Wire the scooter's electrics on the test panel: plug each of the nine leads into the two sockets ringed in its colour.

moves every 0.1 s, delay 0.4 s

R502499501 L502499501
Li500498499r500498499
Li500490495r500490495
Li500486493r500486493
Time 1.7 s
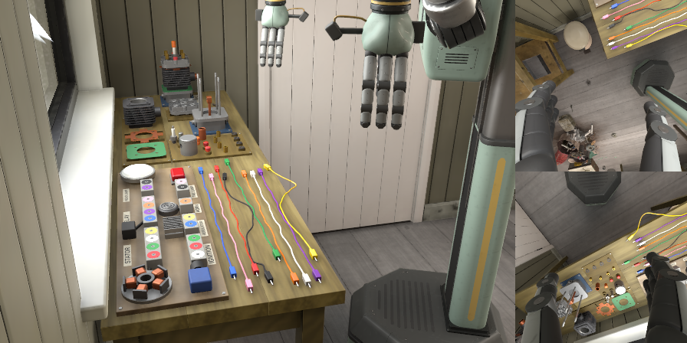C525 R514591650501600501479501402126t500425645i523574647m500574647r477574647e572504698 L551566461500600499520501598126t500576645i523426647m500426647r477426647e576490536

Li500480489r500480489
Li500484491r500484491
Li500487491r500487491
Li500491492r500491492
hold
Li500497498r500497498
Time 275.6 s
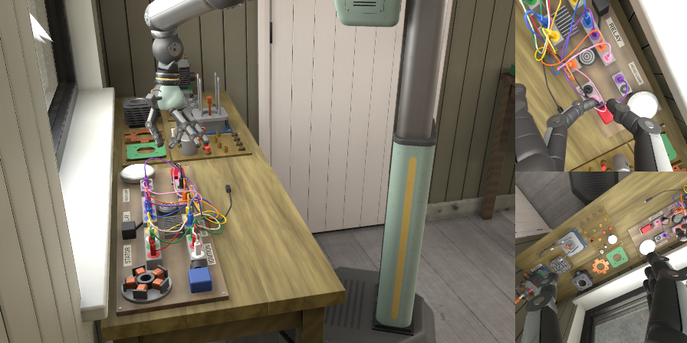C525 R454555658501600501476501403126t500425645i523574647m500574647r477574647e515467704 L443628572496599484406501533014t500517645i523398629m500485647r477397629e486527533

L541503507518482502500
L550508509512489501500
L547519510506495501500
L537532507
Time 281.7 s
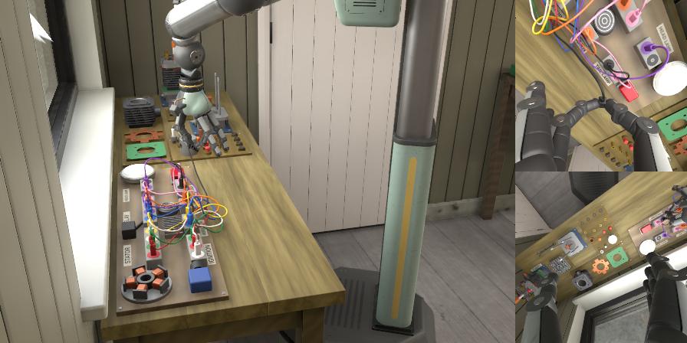C525 R454555658501600501476501403126t500425645i523574647m500574647r477574647e515467704 L458631578498600494413501550005t500513644i523413642m500491645r477420644e493528525

L467509501485521519500e492514515
L474520500488519518500
L482529501490517517500
L492533500493513514500e502524503
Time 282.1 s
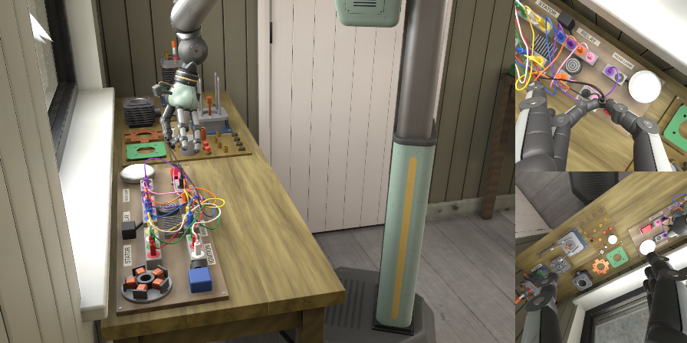C525 R454555658501600501476501403126t500425645i523574647m500574647r477574647e515467704 L442629578470591470434503575005t500513644i523412641m500491645r477421645e481523541

L499531500496509510500e506524499
L502526500498505505500e506520497
L502519500e504515500
L502511500t500478489m500532480r500501500e502509500
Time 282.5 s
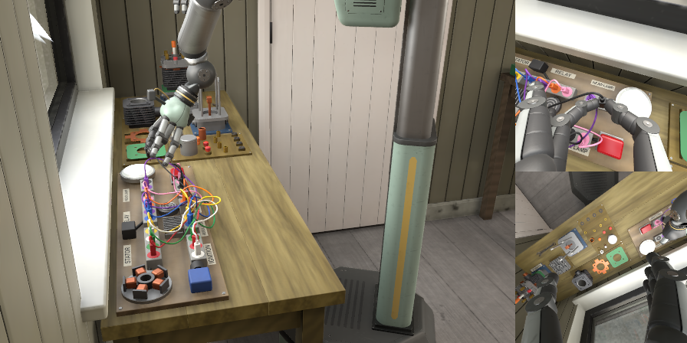C525 R454555658501600501476501403126t500425645i523574647m500574647r477574647e515467704 L429636578439573468458504591005t500513644i523412641m500491645r477422645e479530546

Lt500480491m500529483
Lt500486494i500501500m500521489r500502501
Lt500489496m500516493
Li500499499
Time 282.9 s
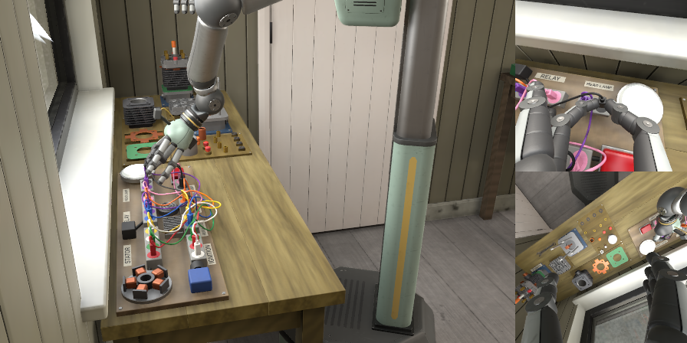C525 R454555658501600501476501403126t500425645i523574647m500574647r477574647e515467704 L428648578431566471465505594005t500513644i523412641m500491645r477422645e481539546

L500498500499500501500r500499499
L499499500
L499501500499500501500
L500502500
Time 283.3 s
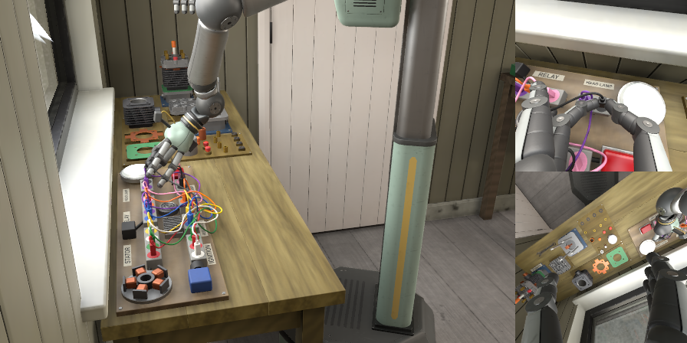C525 R454555658501600501476501403126t500425645i523574647m500574647r477574647e515467704 L429649578431566471465505594006t500514644i523416643m500490646r477424646e482539546

L501503501
L502504501
L502505501
L501505500t500487495m500519491
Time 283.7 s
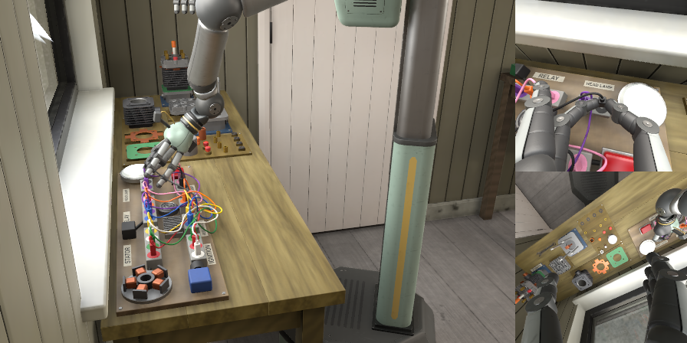C525 R454555658501600501476501403126t500425645i523574647m500574647r477574647e515467704 L428649578430565471465505594006t500514644i523417644m500490646r477423645e482540546

Lt500484493m500523488
Lt500482492m500527485
L501503499t500480490m500530482
Lt500478488m500533479
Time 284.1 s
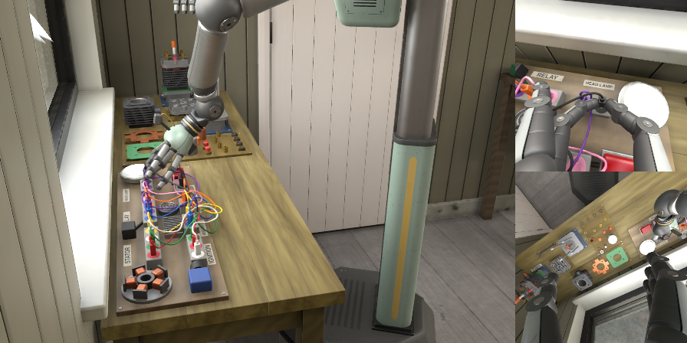C525 R454555658501600501476501403126t500425645i523574647m500574647r477574647e515467704 L428651578430565470465505594006t500514644i523417644m500490646r477423645e481541547

Lt500475487m500536476
L502504500
L501506500t500476487
hold
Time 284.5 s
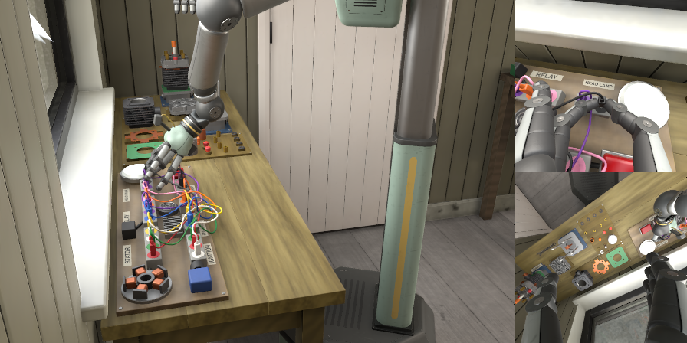C525 R455555658501600501476501403126t500425645i523574647m500574647r477574647e515468703 L428651578430565470465505594005t500513644i523417644m500490646r477423645e481541548

hold
hold
hold
L502505499
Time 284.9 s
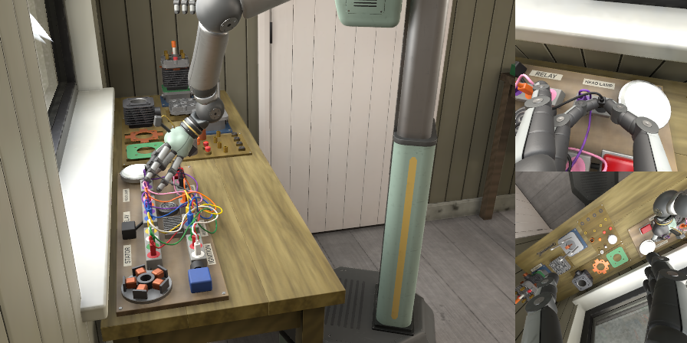C525 R454555658501600501476501403126t500425645i523574647m500574647r477574647e515468703 L428652578430565470465505594005t500513644i523417644m500490646r477423645e481541548

L501508499
L501511499
L502512499
L501514499
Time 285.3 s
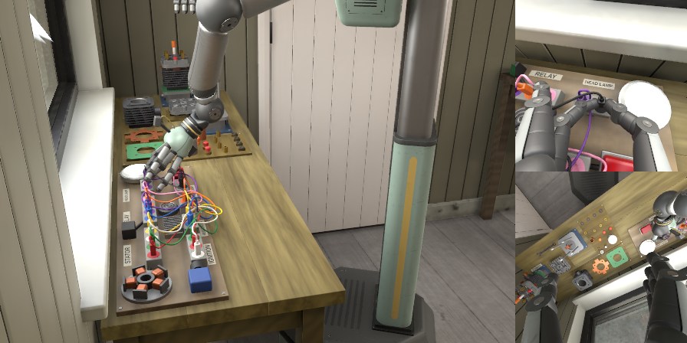C525 R454555658500600501476501403126t500425645i523574647m500574647r477574647e515468703 L428652578430565470465505594005t500512644i523417644m500490646r477423645e481541548

L501513499
L502513499
hold
hold
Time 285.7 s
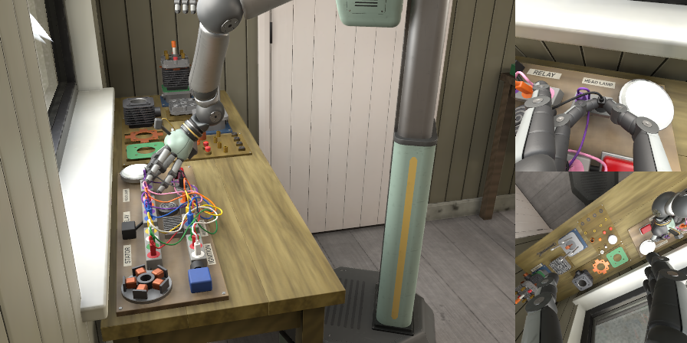C525 R455555658500600501476501403126t500425645i523574647m500574647r477574647e515468703 L427654578429564470465505594005t500512643i523417644m500490646r477423645e481542550

L503506498
L503500499
L503498499
L503497499
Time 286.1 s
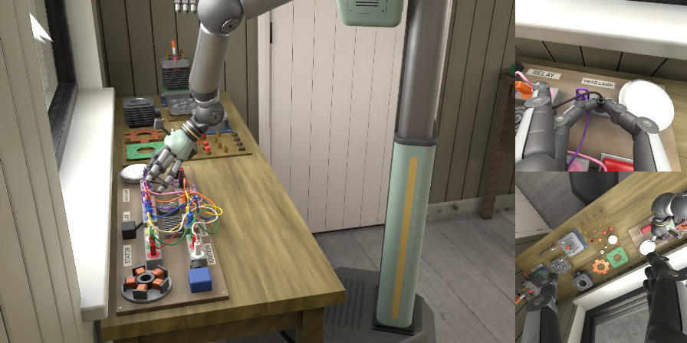C525 R455555659500600501476501403126t500425645i523574647m500574647r477574647e514468703 L427654578429564470465505594004t500511643i523417644m500489645r477423645e481543550

hold
hold
hold
hold
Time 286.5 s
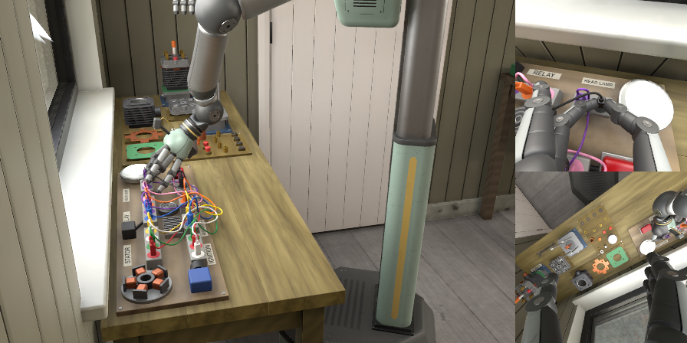C525 R454556658501600501476501403126t500425645i523574647m500574647r477574647e515468703 L427653578430565470465505594005t500512643i523417644m500490645r477423645e481542549

L502499500i500493495m500536477r500499500
Lt500483492m500527485r500493497
L504498500t500496498i500486490m500509496r500483491
L506495502t500506501i500481486m500494501r500478486
L511488506t500507501m500492501r500480486
L517479513t500507501m500491501r500486488
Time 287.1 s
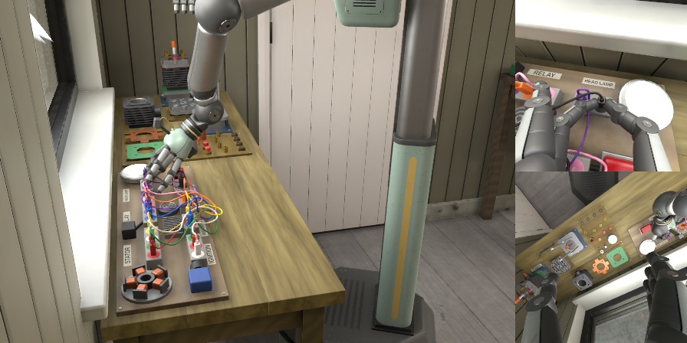C525 R454555658501600501476501403126t500425645i523574647m500574647r477574647e515467704 L427653578430565471465505594005t500512643i523416643m500490645r477423645e481542549

L517471525t500504501r500490490
L512467534500499501500m500498500r500495495
L508472526m500501500r500499499
L506481513499499502500
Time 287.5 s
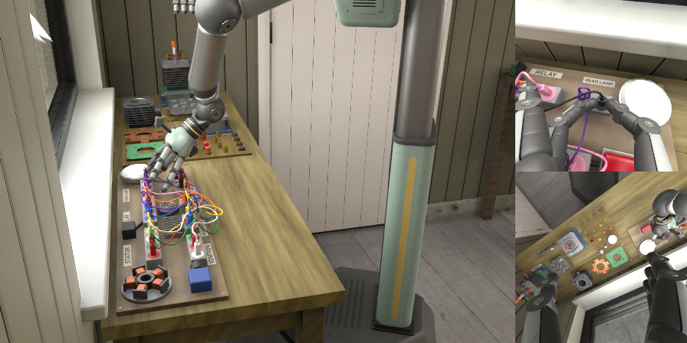C525 R454555658501600501476501403126t500425645i523574647m500574647r477574647e515467704 L429651579430565471465505594012t500516644i523403634m500486646r477403634e481541548

L505486505t500499500
L506487503499499502500
L507488508500500501500e516527497
L507488508500500501500e530539488
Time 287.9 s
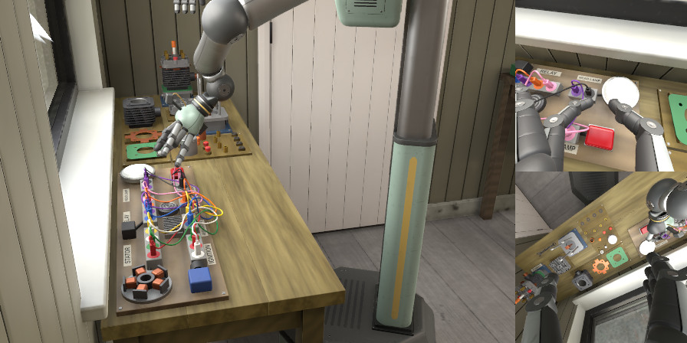C525 R455555658500600501476501403126t500425645i523574647m500574647r477574647e515467704 L435639590430565471465505594022t500520645i523398630m500481647r477397628e485548546

L506486502499499502500e535539488
L506484500499499503500e532534494
L516486492499498504500e532524486
L534491476499497506500e533505466
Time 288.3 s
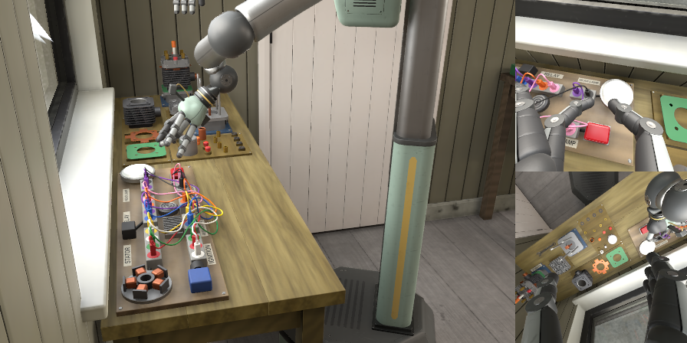C525 R454555658501600501476501403126t500425645i523574647m500574647r477574647e515467703 L436634593429564470465504593020t500520645i523398630m500482647r477399630e489557546

L547494464498497508500e524482455
L551497460498497508500e516474460
L551500459498497508500
L551503460498497508500
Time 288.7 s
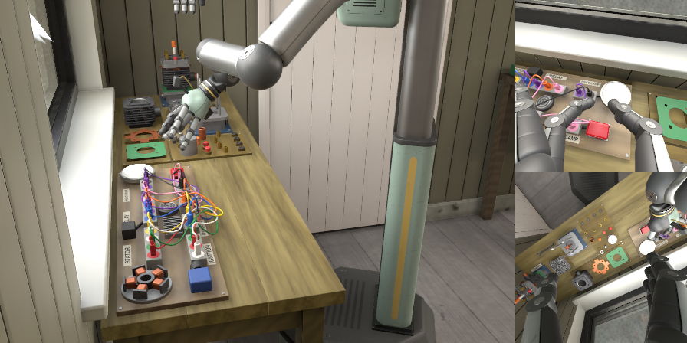C525 R454555658501600501476501403126t500425645i523574647m500574647r477574647e515467704 L440629591428561468463505593019t500519645i523398630m500482647r477399630e505572540

L544506466498497506500
L532507476498497504500
L524508482499498503500
L522508484499499503500e501497498
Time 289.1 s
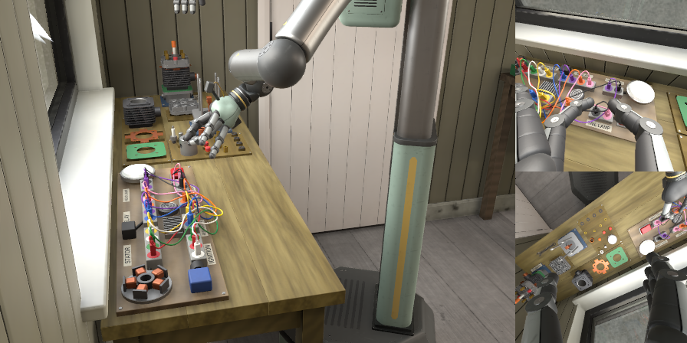C525 R455555658500600501476501403126t500425645i523574647m500574647r477574647e515467704 L460628574423552463459502591019t500519645i523398630m500482647r477399630e514564523

L521508485499499503500e488490501
L519509486499498502500e476484505
L517510487499498502500e471483509
L518509488e471485512
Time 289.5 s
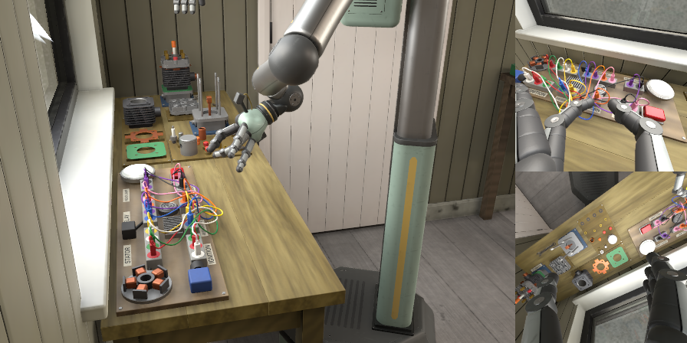C525 R454555658501600501476501403126t500425645i523574647m500574647r477574647e515468704 L475631562421546460456501590019t500519645i523398630m500482647r477399630e520562518

L517509488499499501500e474488513
L515507489e479492513
L510504493e488495508
hold
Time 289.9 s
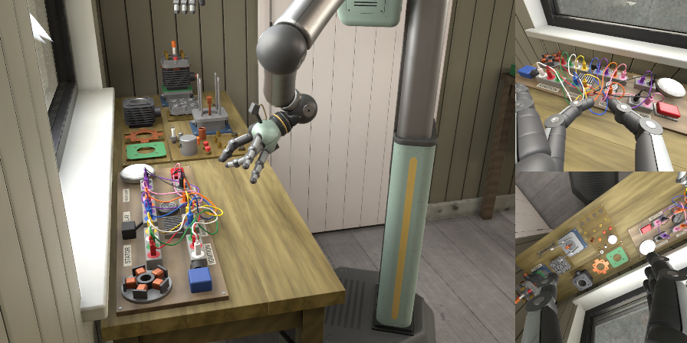C525 R454555658501600501476501403126t500425645i523574647m500574647r477574647e514467704 L483635556419542458454500589019t500519645i523398630m500482647r477399630e512556520

hold
hold
hold
hold
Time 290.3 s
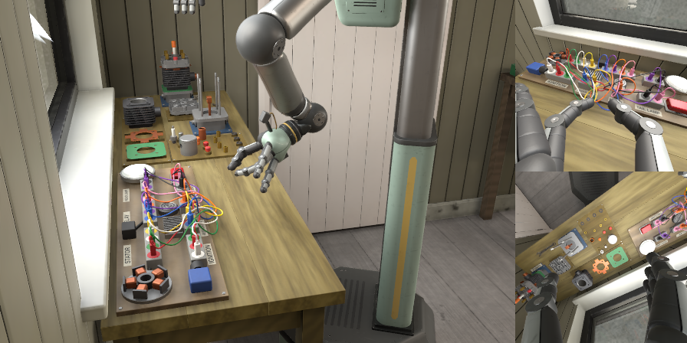C525 R454555658501600501476501403126t500425645i523574647m500574647r477574647e515467704 L488637551419540457453500588019t500519645i523398630m500482647r477399630e503553525

hold
hold
hold
hold
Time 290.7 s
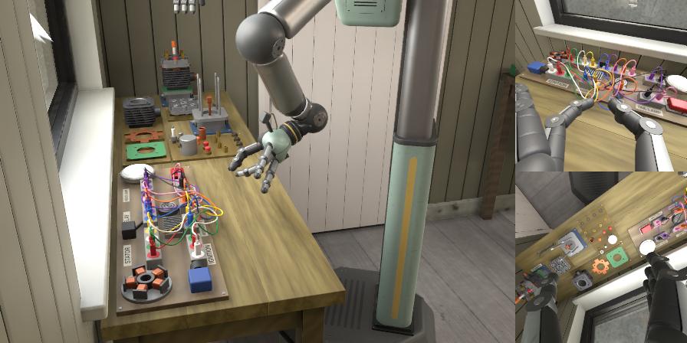C525 R454555658501600501476501403126t500425645i523574647m500574647r477574647e515467704 L489638551419541457453500588019t500519645i523398630m500482647r477399630e503553525

hold
hold
hold
hold
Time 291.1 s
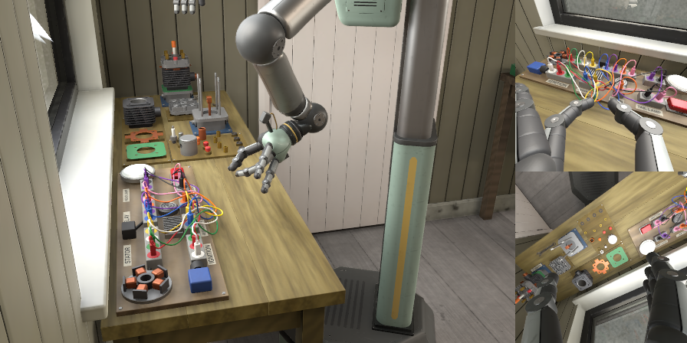C525 R454555658501600501476501403126t500425645i523574647m500574647r477574647e515467704 L489638551419541457453500588019t500519645i523398630m500482647r477399630e503553525

done
